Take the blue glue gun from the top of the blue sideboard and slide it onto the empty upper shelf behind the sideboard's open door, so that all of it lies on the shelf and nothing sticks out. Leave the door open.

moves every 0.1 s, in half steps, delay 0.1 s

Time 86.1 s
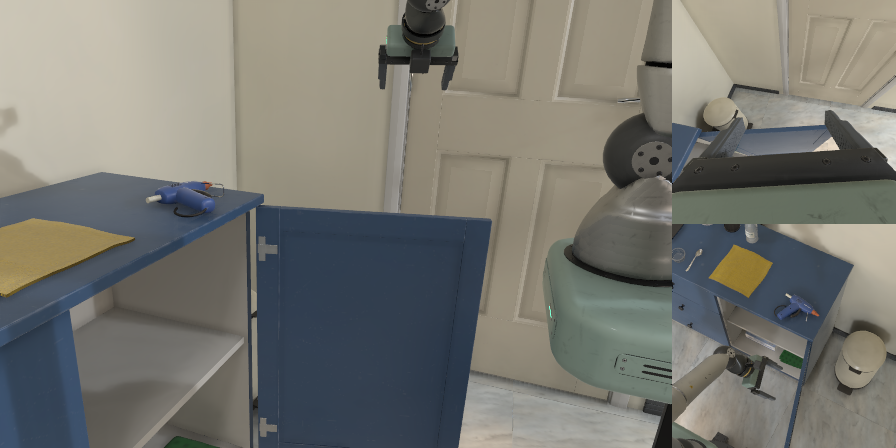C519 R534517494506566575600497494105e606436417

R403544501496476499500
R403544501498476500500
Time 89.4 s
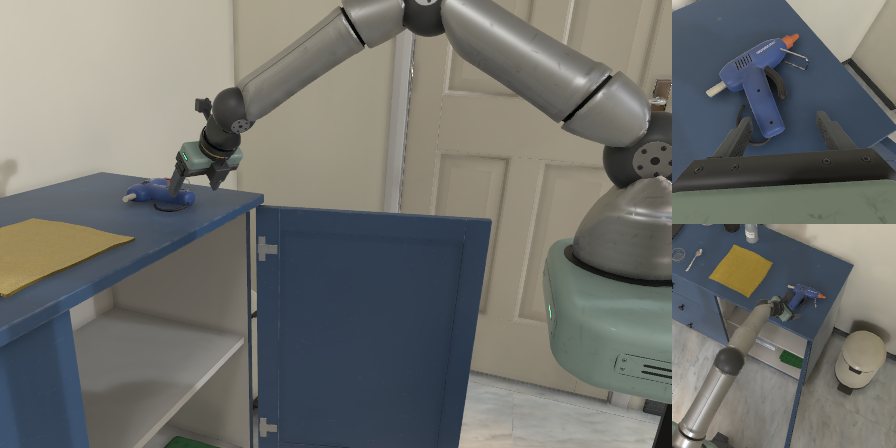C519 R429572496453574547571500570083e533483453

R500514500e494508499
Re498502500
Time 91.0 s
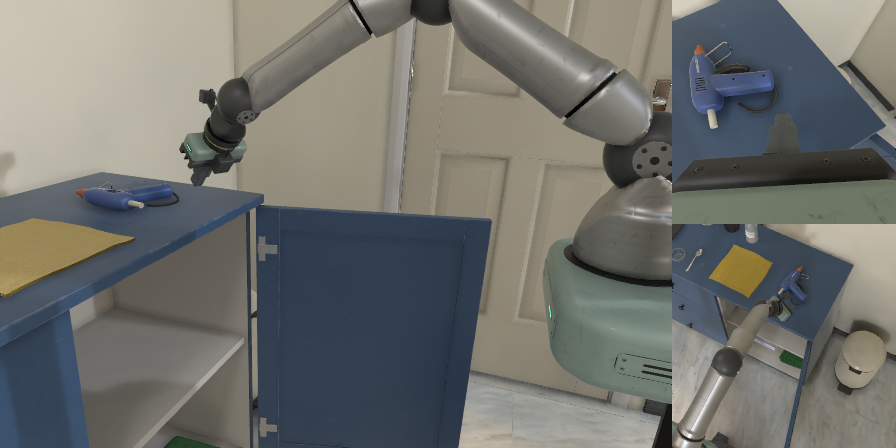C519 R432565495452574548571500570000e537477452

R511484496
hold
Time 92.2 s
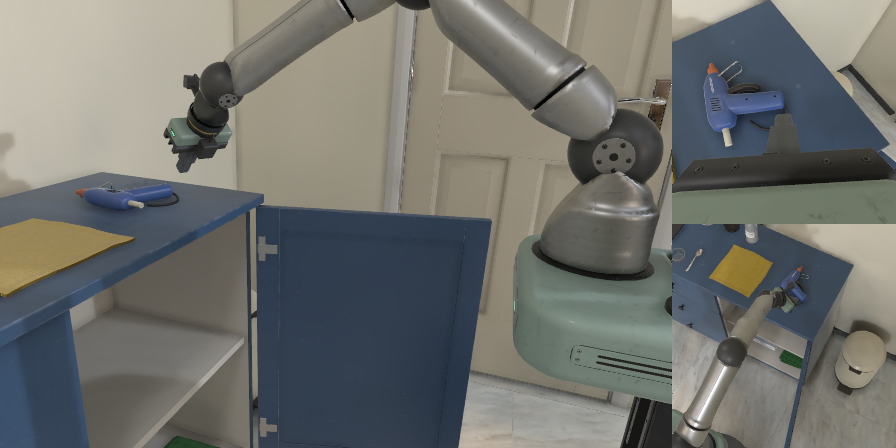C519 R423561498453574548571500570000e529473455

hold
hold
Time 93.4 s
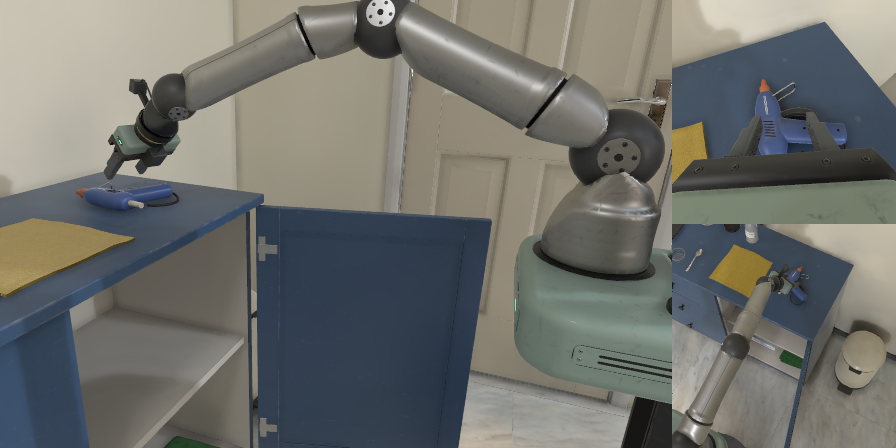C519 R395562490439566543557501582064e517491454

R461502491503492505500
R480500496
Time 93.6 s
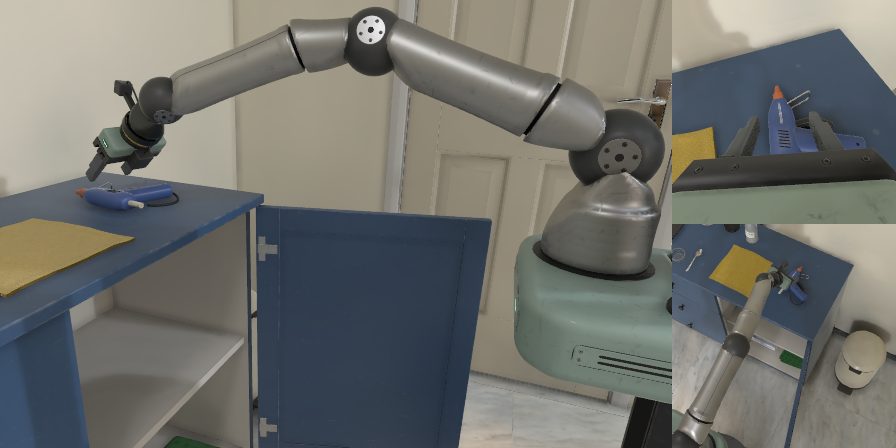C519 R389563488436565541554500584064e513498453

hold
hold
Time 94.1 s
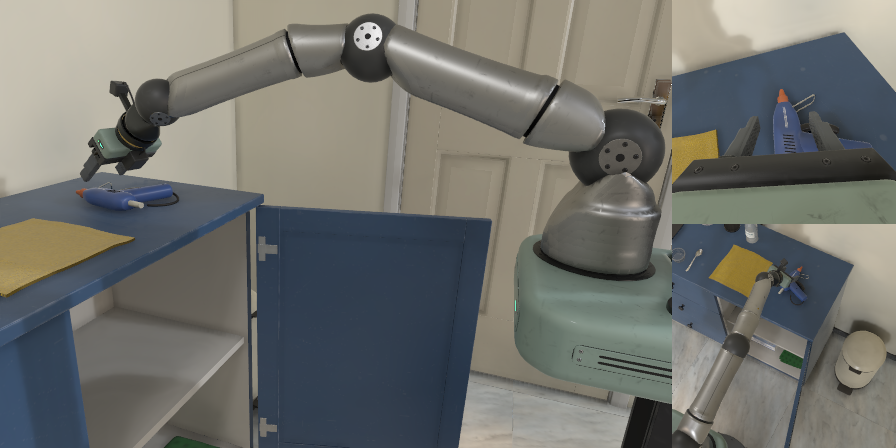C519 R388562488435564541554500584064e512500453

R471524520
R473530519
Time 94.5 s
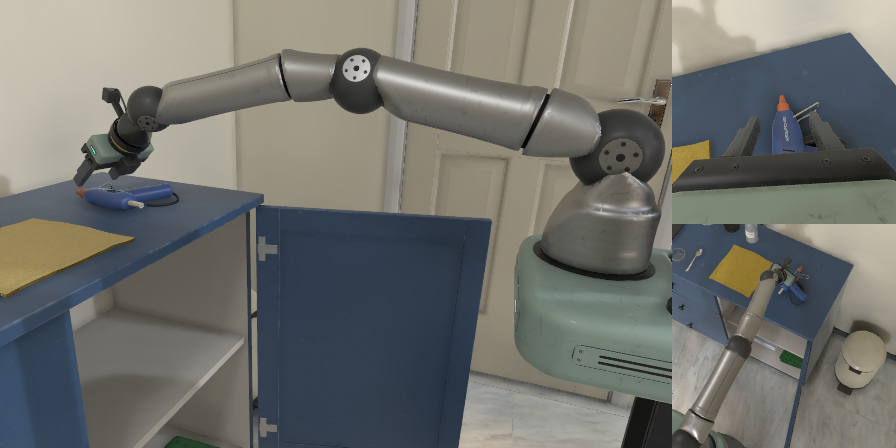C519 R382567491435564540553500585064e508515452

R498530502
R496526499
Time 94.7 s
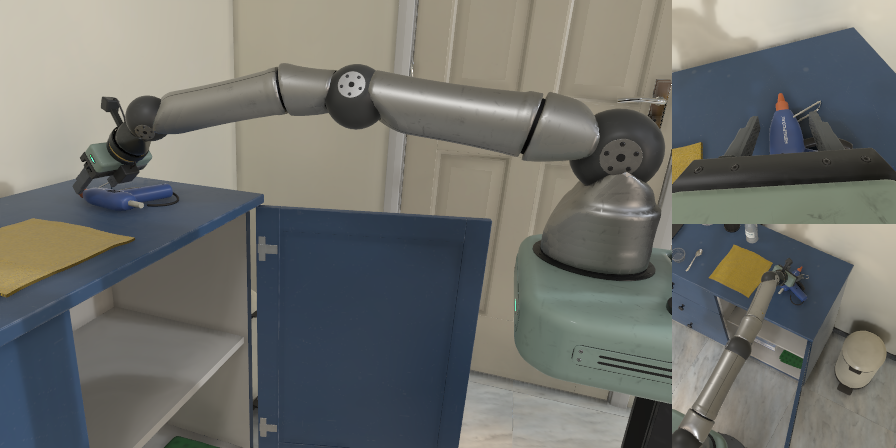C519 R381571492435564540553500585064e507520452

R498514500
R500504500
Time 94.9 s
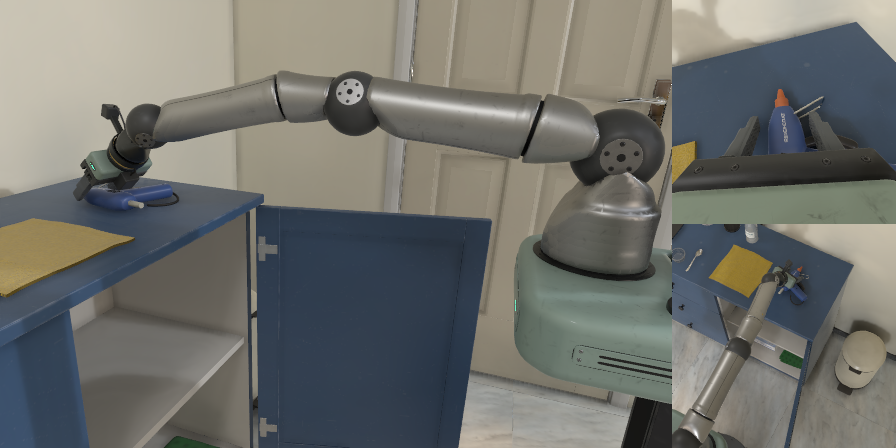C519 R381574492435564540553500585064e507522451

hold
R500500502500500500493
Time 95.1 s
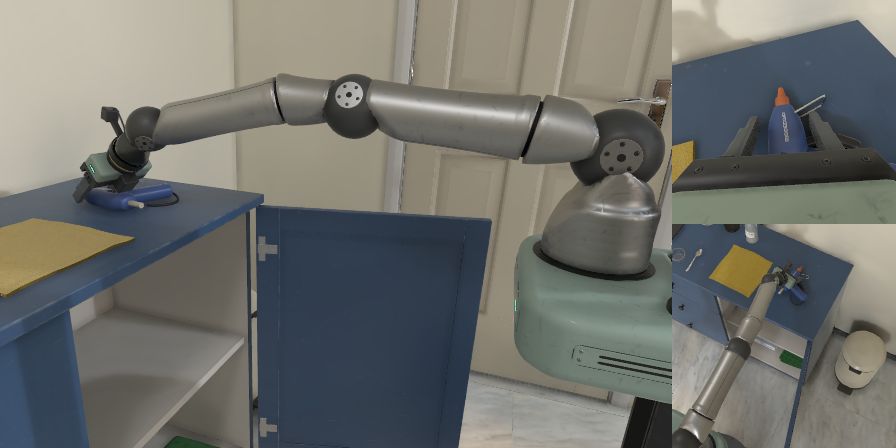C519 R381574492434564540553500585064e507522451

hold
R500500500500500500493
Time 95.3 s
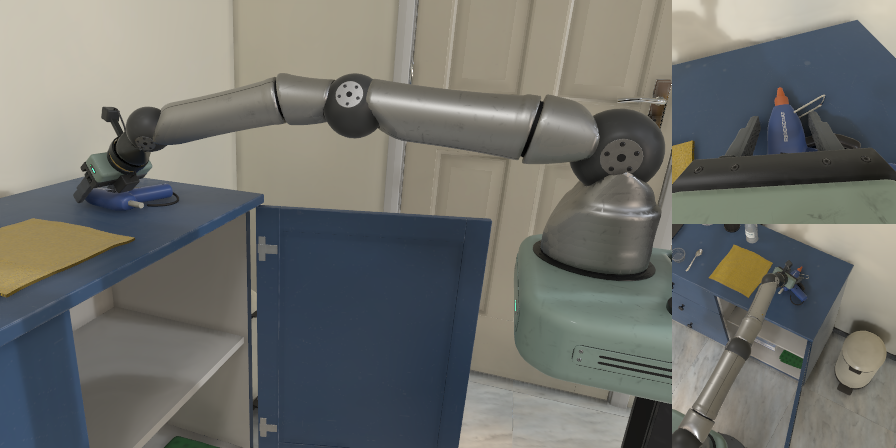C519 R381574492434564540553500585057e507522451

hold
R500500500500500500493
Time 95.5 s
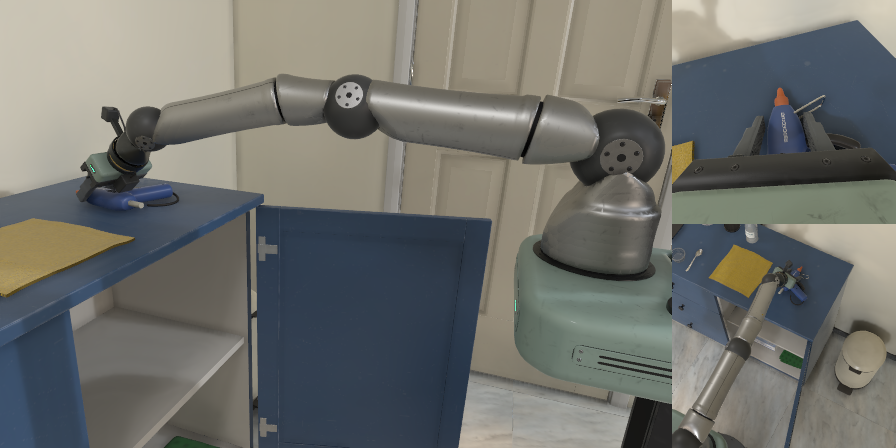C519 R381574492434564540553500585050e507523451

hold
R500500500500500500493
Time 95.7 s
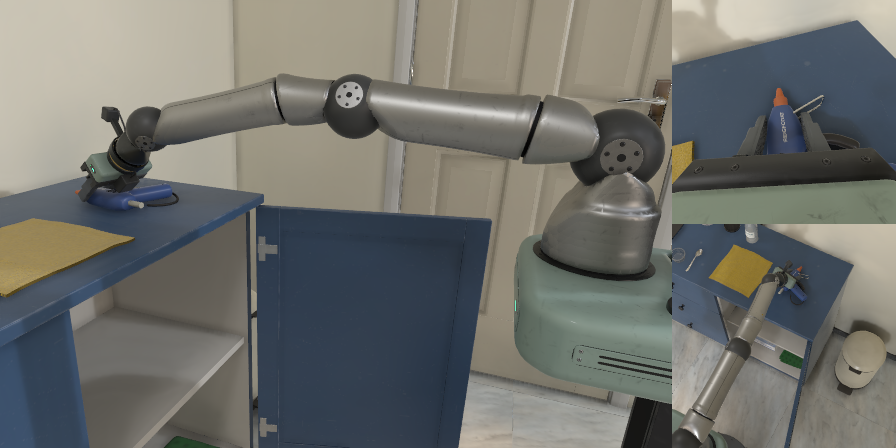C519 R381574492434564540553500585043e507522451

hold
R500498500
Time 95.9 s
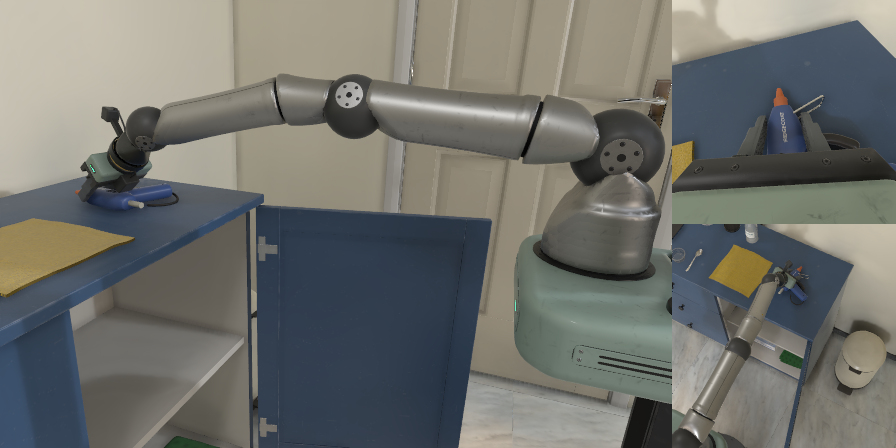C519 R381574492434564540553500585043e507522451

R502482498
R505462497
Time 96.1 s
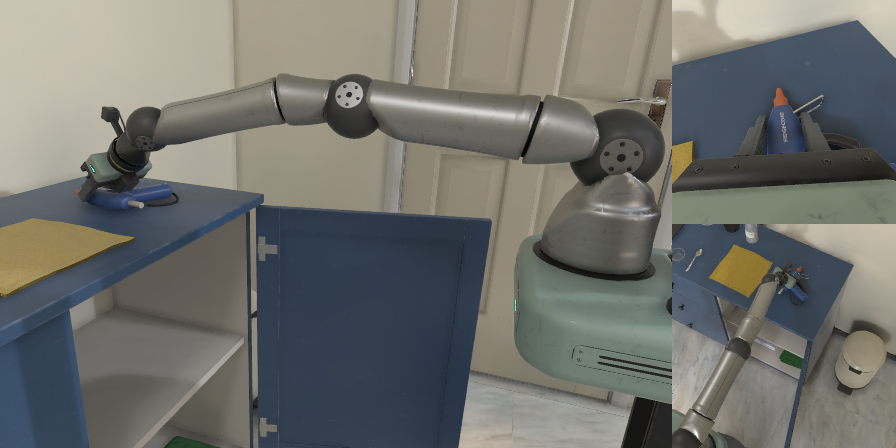C519 R381574492434564540553500585043e507522451

R515444495
R526442492
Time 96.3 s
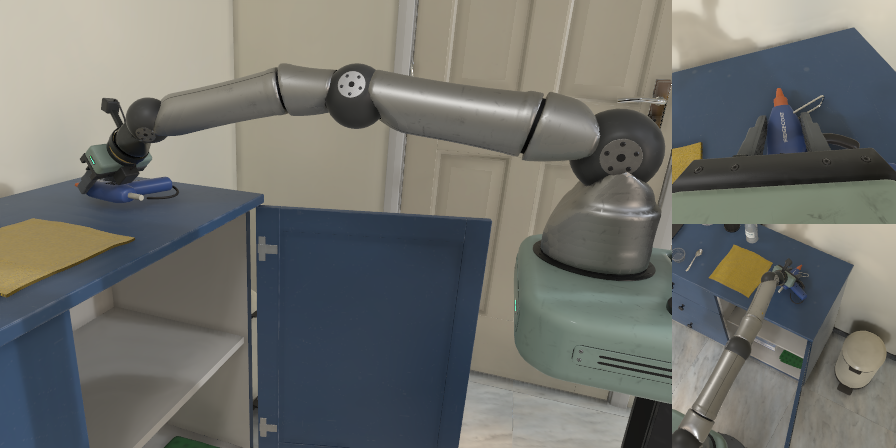C519 R381569492434563540553501585043e507519452

R528448492
R522464493
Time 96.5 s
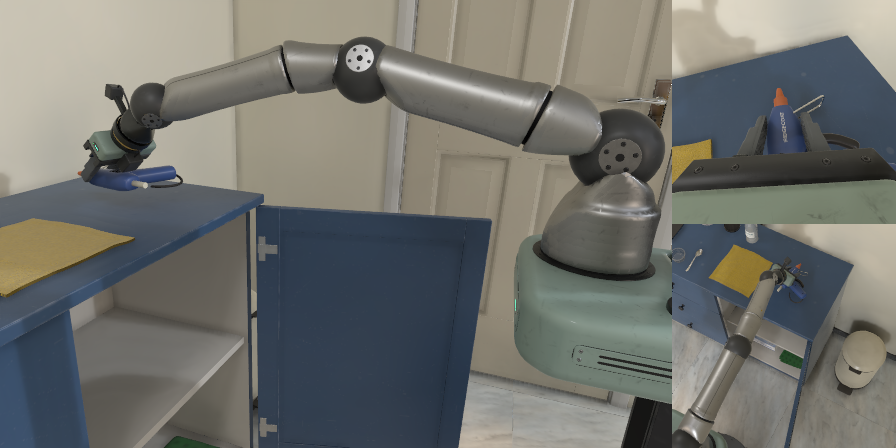C519 R384562491434563541553501585043e510509453

R511484494
hold
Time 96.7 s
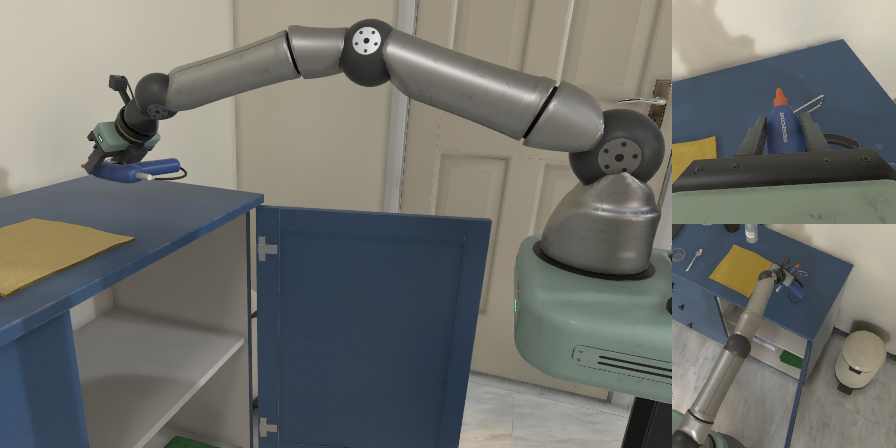C519 R386559490434563540553501585043e512502454

hold
hold
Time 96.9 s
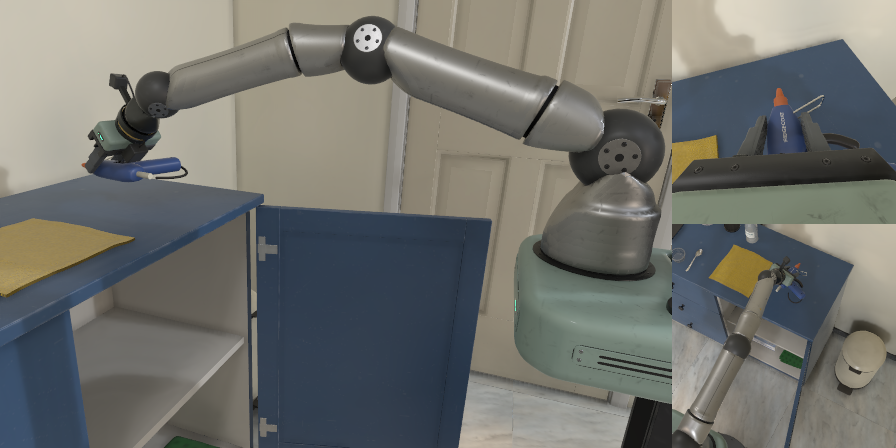C519 R387560490434564540553500585043e512501454

R517498489
R538498478e523440497
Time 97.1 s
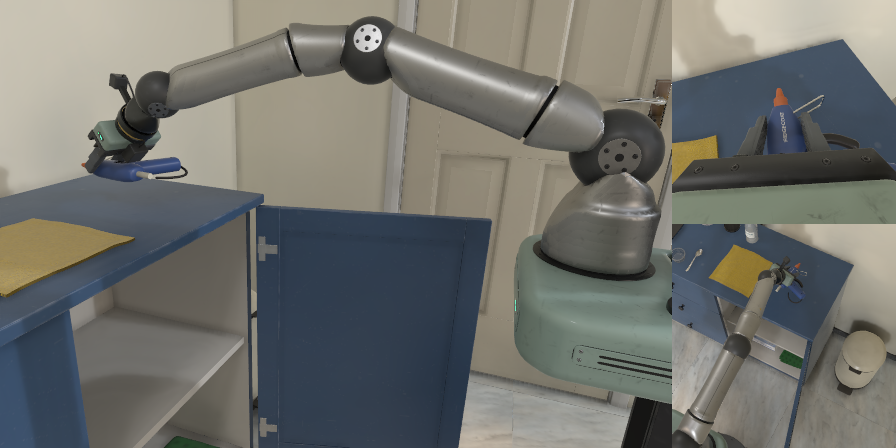C519 R387560490434564540553501585043e512501454

R561496464
R579500456500500498500
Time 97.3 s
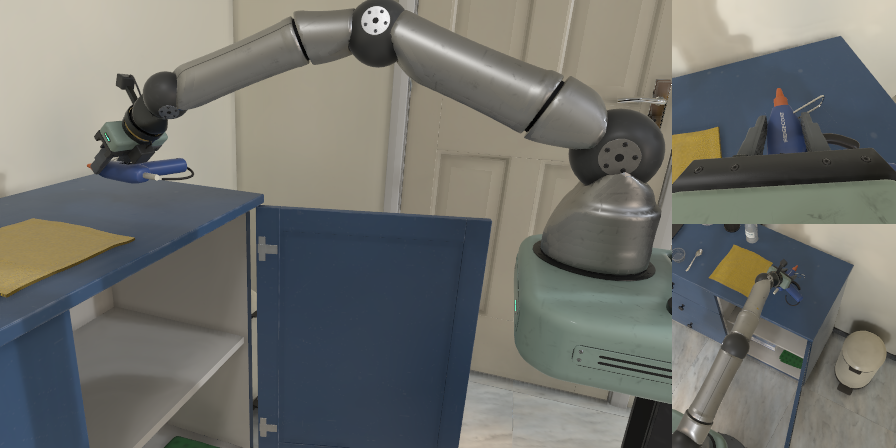C519 R392559487434563540553501585043e515495453

R591500450
R597500450500500498500
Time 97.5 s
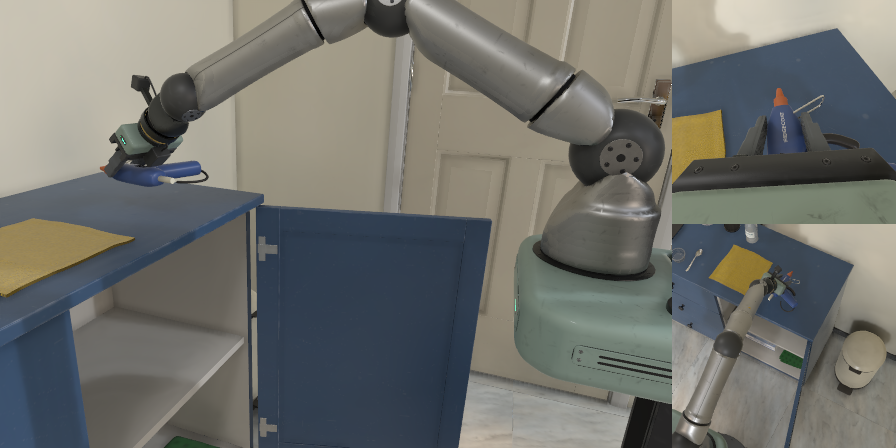C519 R401559482434563540552500585043e519484449

R597502450e545424446
R596502447e549434466
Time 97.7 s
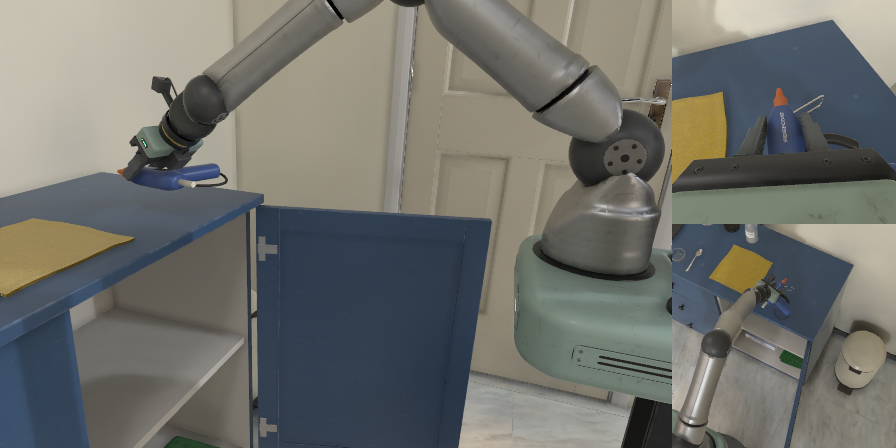C519 R412559476434563540552500585043e524474442

R595502449500500498500
R596500447500498498500
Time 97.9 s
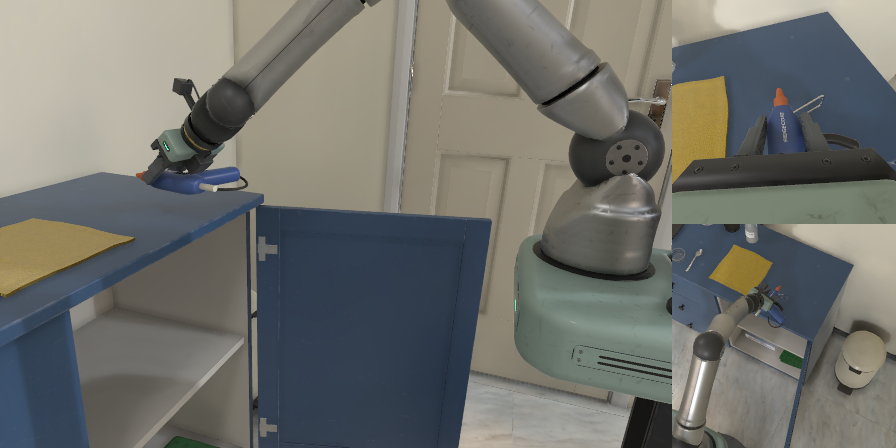C519 R423559471434563540552500585043e529466438

R595502449
R593504449
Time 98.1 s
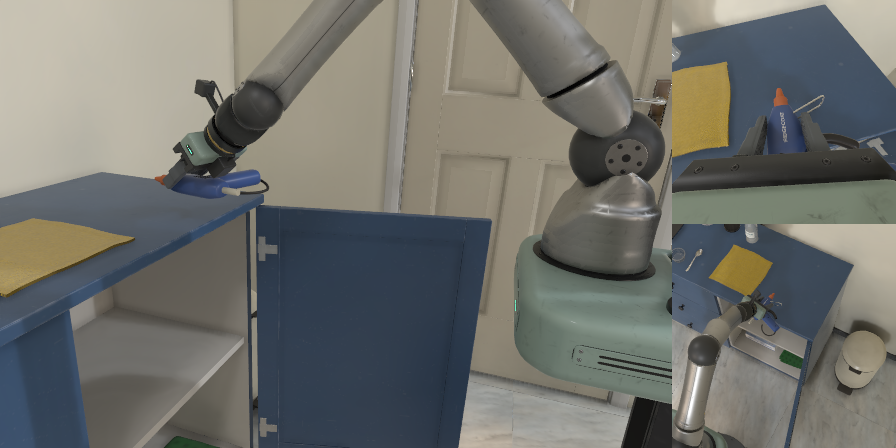C519 R433559465434563540552500586043e535460436

R591514449
R587528450
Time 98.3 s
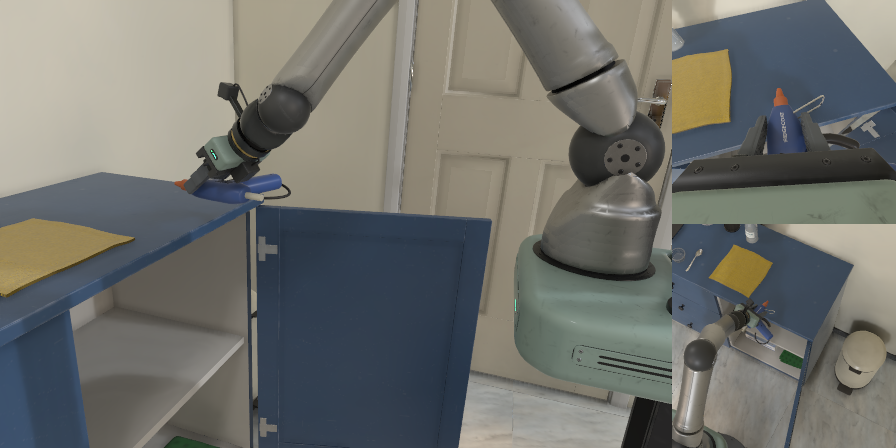C519 R444560460434563540552500586043e541455436

R573554459
R556578469
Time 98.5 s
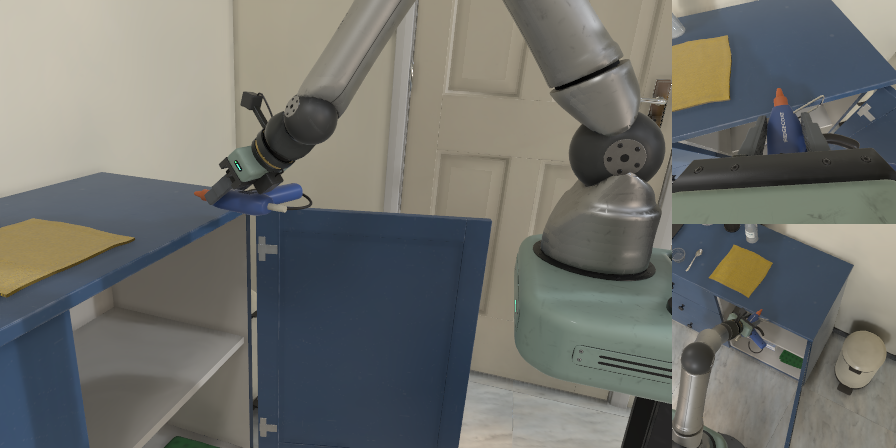C519 R453564455434564540552500586043e544453435

R533596481
R515602489500498500500
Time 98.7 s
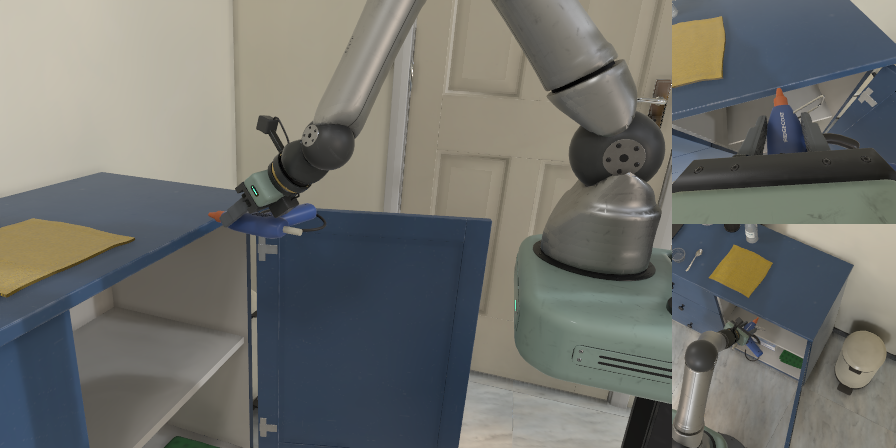C519 R459574452434564540552500586043e541455436

R505606497
R500604500
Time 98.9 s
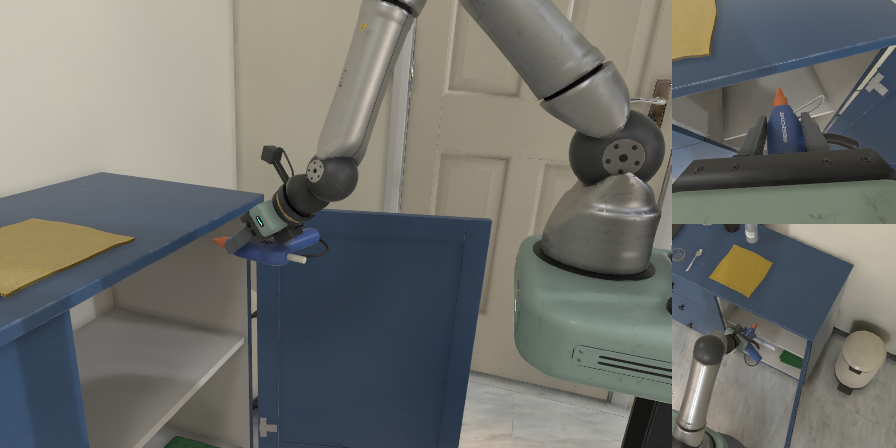C519 R460585451434564539551500586043e533462440

R500600500
R500592498
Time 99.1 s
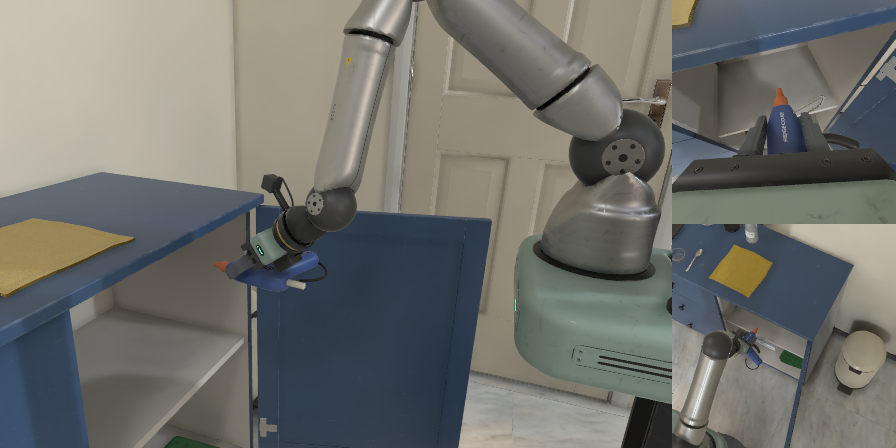C519 R460597451434564539551500586043e525472443

R502572498
R502546500
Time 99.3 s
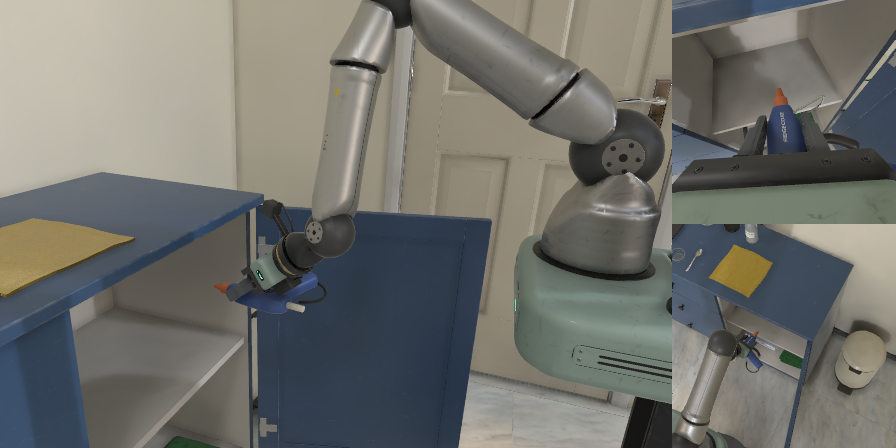C519 R460607451434564539551500586043e519481445

R502522500
hold
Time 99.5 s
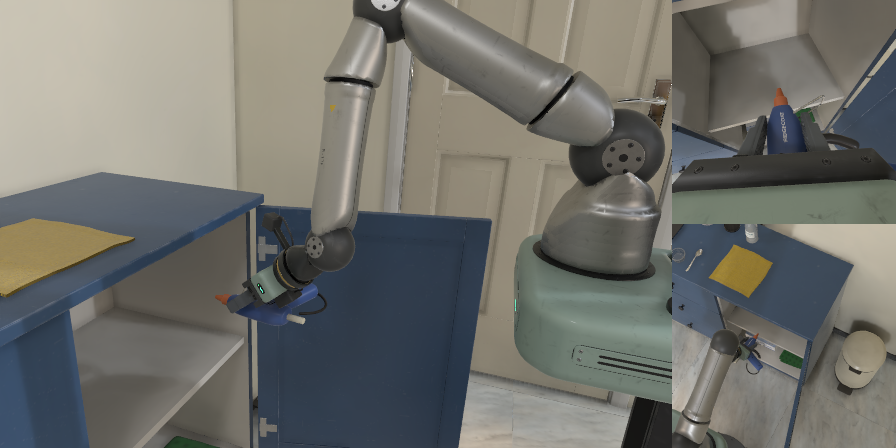C519 R460611451433564539551500586043e516486445

hold
hold
R500502500
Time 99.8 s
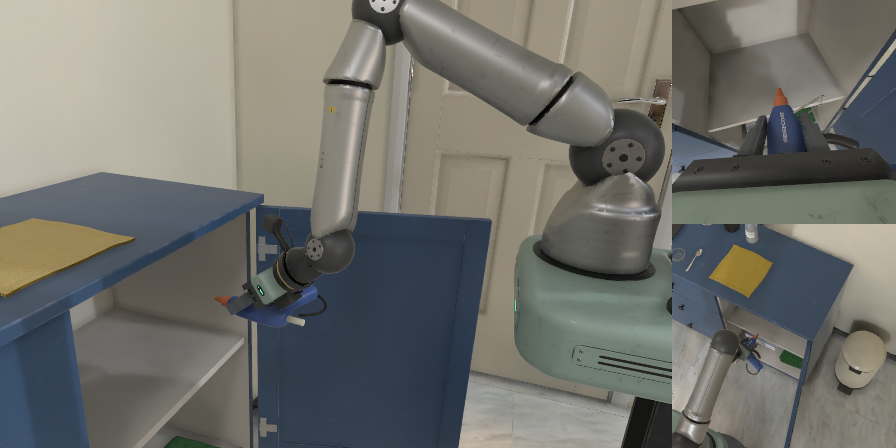C519 R460611451433564539551500586043e516487445

R500510500e503512505
R500522500e503524505
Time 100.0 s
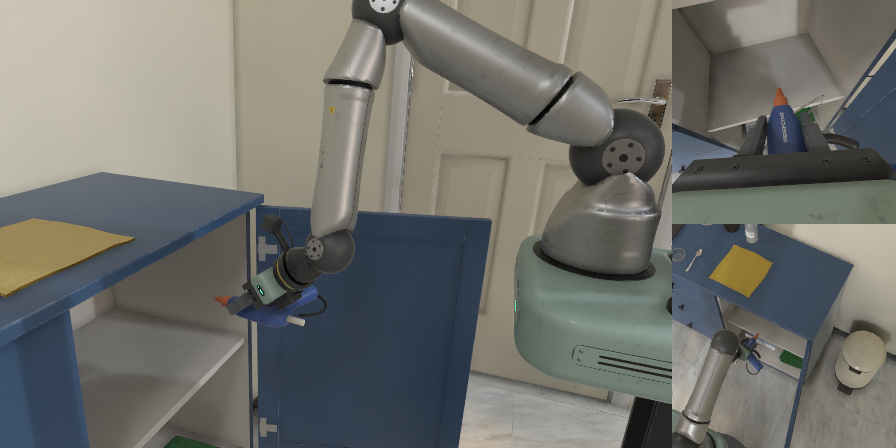C519 R460611451434564539551500586043e516487445

R500534500e502534502
R500542500e498542500
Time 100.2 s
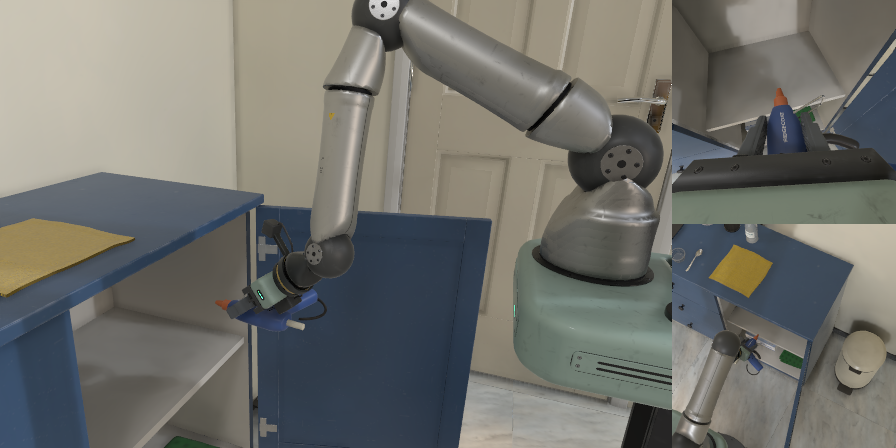C519 R460614451434564539551500586043e516490446

R500552500e496550501
R500548500e498546500
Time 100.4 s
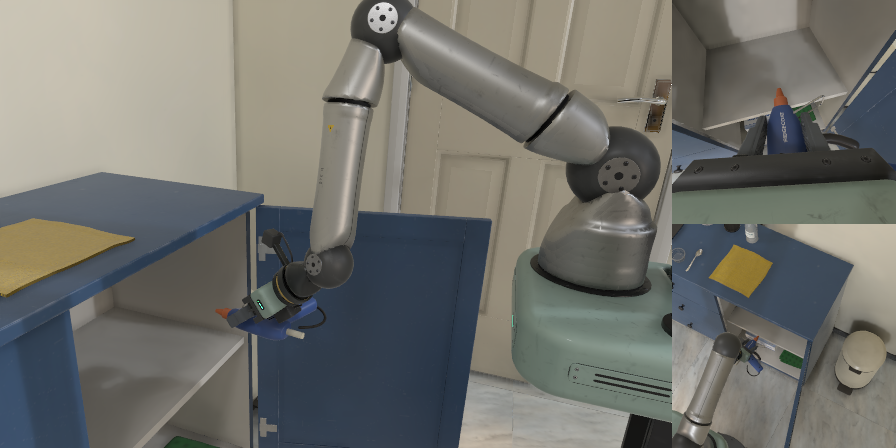C519 R460619451434564539551500586043e516495446

R502544500e500542500
R502540498e500540500
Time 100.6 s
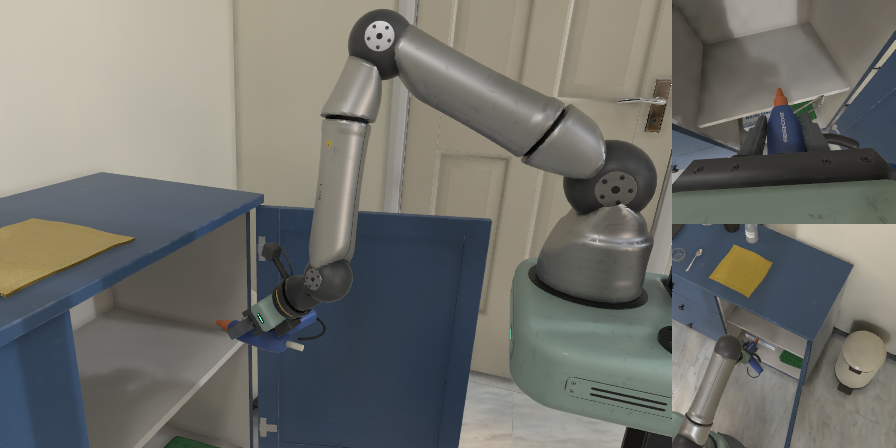C519 R459625451434564539551500586043e515500446

R500540500e500538500
R500538500e502536498
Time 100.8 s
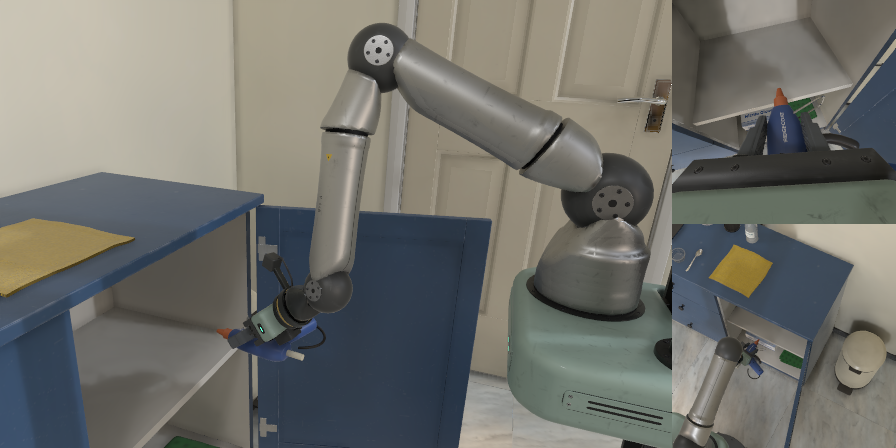C519 R460629451433564539551500586043e515505447

R500540500e502540498
R500542500e500542500
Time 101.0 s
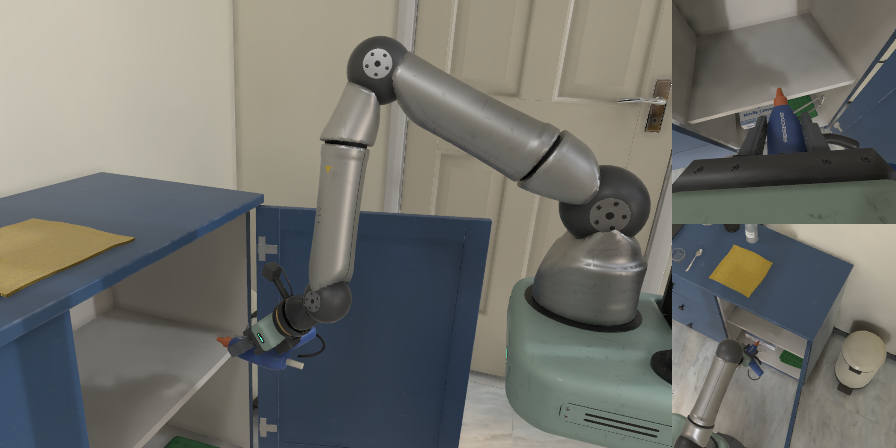C519 R460634451434564539551500586043e515510446

R500540500e500540500
R500538500e502536498
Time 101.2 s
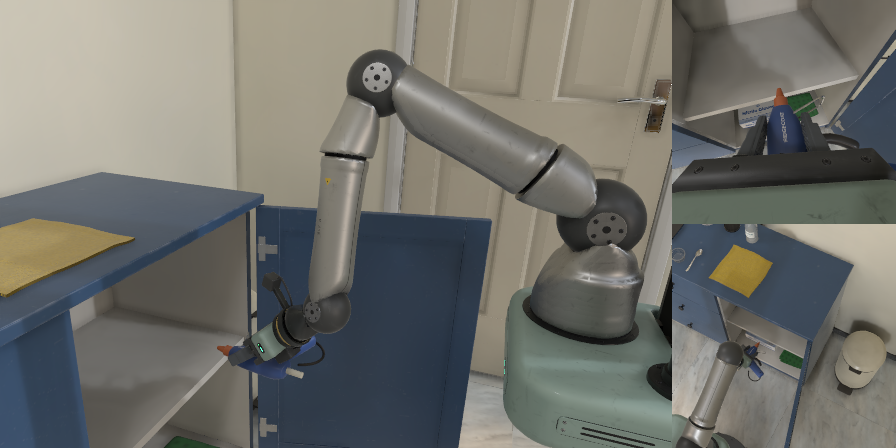C519 R460639451434564539551500586043e515514446

R502540500e500540498
R502540500e500538500
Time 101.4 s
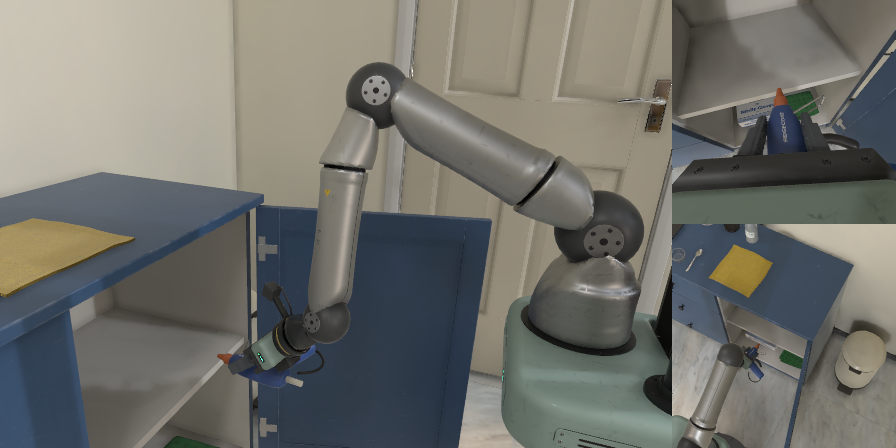C519 R460643451434564539551500586043e515519446

R500538500e500536500
R500532500e504530499
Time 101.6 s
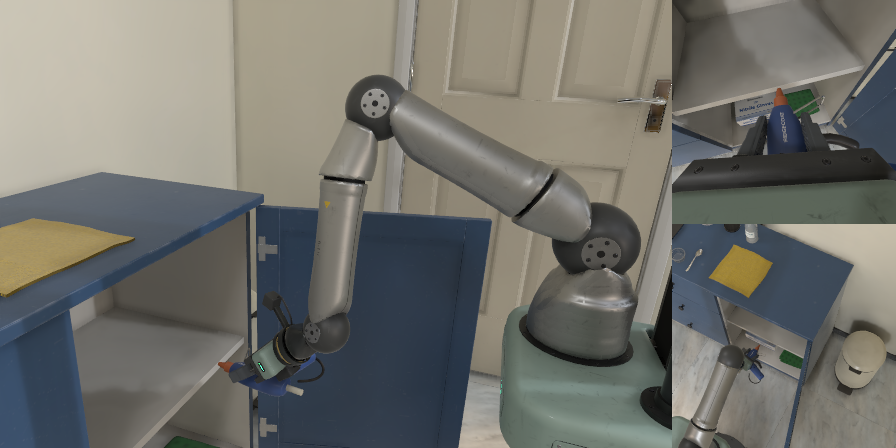C519 R460648451434564539551500586043e515523446

R500520498e507520497
hold
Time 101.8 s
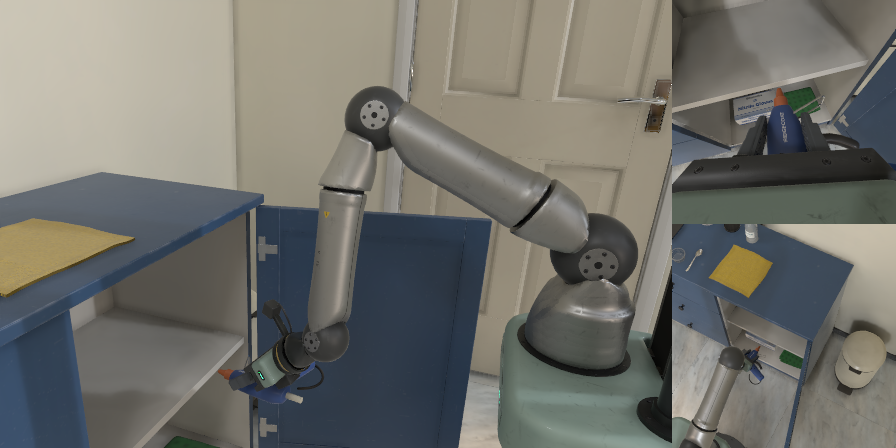C519 R460651451434564539551500586043e516527446

hold
hold
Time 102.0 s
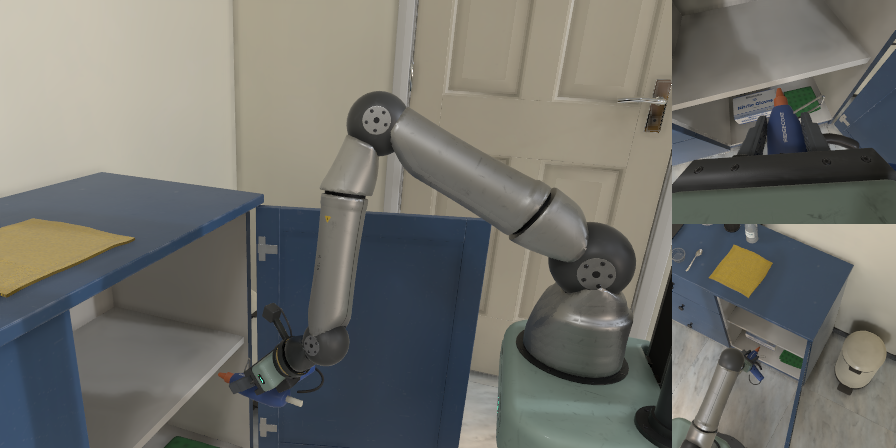C519 R460652451434564539551500586043e516528446

hold
hold
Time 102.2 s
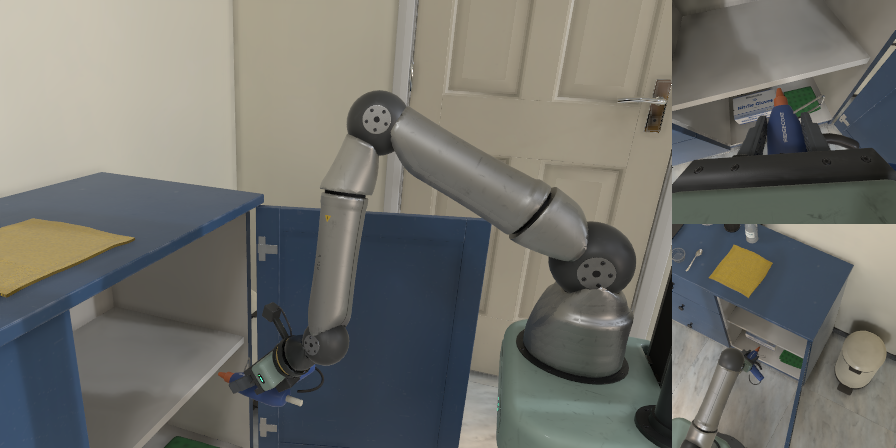C519 R460652451434564539551500586043e516528446

R482504506500498500500
R460510516500494500500
